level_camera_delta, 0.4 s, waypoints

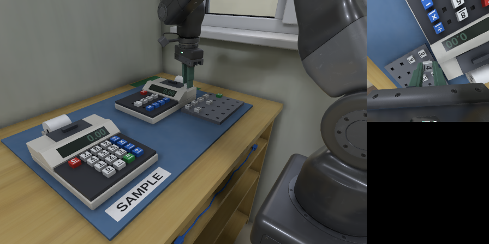R 18 264 728, 0 100 0, -49 0 87, 19. Base. Camera 377, 1 50 86, 100 -1 0

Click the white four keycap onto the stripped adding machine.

R423496510500562500481 B500500500
